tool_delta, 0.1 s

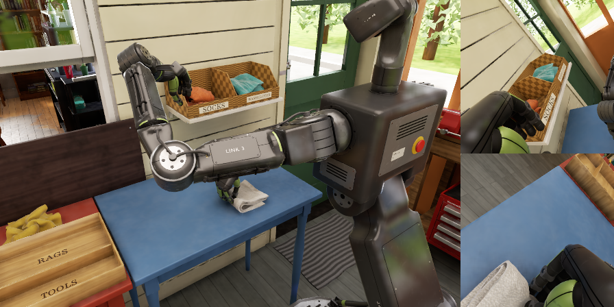R -9 708 976, 9 99 14, -76 16 -63, 2, tips 13 32 124, 21 49 125, 2 48 126, -13 47 122, -28 49 109. L -148 289 927, 16 92 35, -39 38 -84, 28, tips 15 -25 124, 21 -68 125, 4 -69 125, -12 -69 122, -28 -71 109. Base. Camera 1536, -1 46 89, 100 2 0

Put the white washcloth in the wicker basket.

R500494485500500500498t505532487i498482491m503490494r500500500l500500500 L500500500t500500500i500499500m500499500r500500500l500501500 B500500500
